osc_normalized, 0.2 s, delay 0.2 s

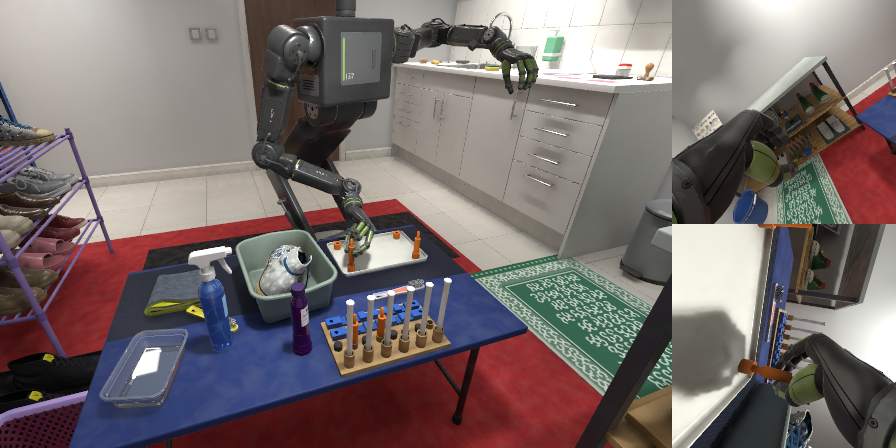R 317 -211 80, 27 -79 -55, 96 29 5, 13, tips 15 33 124, 24 62 125, 6 60 125, -10 41 58, -22 41 52. L 394 412 499, 36 -14 -92, -85 35 -39, 30, tips 15 -24 124, 21 -69 126, 4 -70 125, -13 -71 121, -27 -72 110. Base. Camera 980 -777 631, -70 54 -47, 61 79 0

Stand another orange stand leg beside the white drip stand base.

[-0.001, 0.000, -0.031, 0.000, 0.000, 0.000, 1.00, 0.000, 0.000, 0.000, 0.000, 0.000, 0.000, 0.000, 0.000, 0.000, 0.000, 0.000, 0.000, 0.000, 0.000, 0.000, 0.000, 0.000, 0.000, 0.000, 0.000, 0.000, 0.36, 0.000, 0.000, 0.000, 0.000, 0.000, 0.000, 0.000, 0.000, 0.000, 0.000, 0.000, 0.000, 0.000, 0.000, 0.000, 0.000, 0.000, 0.000]
